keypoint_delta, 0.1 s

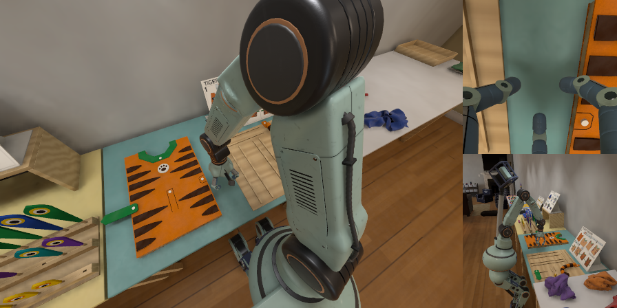R -34 619 289, 6 99 -8, -100 7 3, 52, tips 0 -34 147, 30 17 147, -30 17 146. Base. Head -28 55. Camera 692, 0 82 57, 100 0 0

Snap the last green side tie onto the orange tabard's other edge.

R549500528500501494491499505t500500500i500500500m499501500
